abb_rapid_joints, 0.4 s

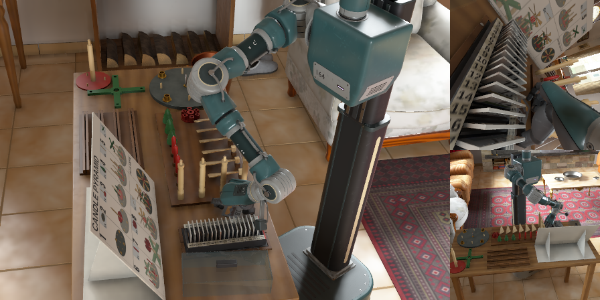R joints 76 -1 -123 91 70 -104 142, 386 -5 4, -26 -31 -91, 66 -75 6, 33, tips 15 14 110, 15 80 113, 6 44 73, -10 40 65, -21 39 59. Torso joints 705. Base. Camera 1135 878 1155, -48 -61 -63, -81 59 5
MoveAbsJ [76.4,-0.8,-123.2,91.2,69.8,-104.4,142.5], vmax, fine, tool0;
g_MoveTo 32.9;
Set_thumb [14.5,14.0,110.4];
Set_index [15.5,80.1,113.1];
Set_middle [6.1,43.7,73.1];
Set_ring [-9.6,39.9,65.2];
Set_little [-21.4,39.0,59.0];
Set_torso [705.2];
Set_base [0.0,0.0,0.0];

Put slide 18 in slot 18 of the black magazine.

MoveAbsJ [75.1,-0.3,-122.5,90.7,68.3,-105.3,142.0], vmax, fine, tool0;
g_MoveTo 30.1;
Set_thumb [14.9,16.4,109.9];
Set_index [15.3,78.0,111.5];
Set_middle [6.1,43.7,68.9];
Set_ring [-9.6,40.9,62.0];
Set_little [-21.0,40.1,55.7];
Set_base [0.0,-0.1,0.0];
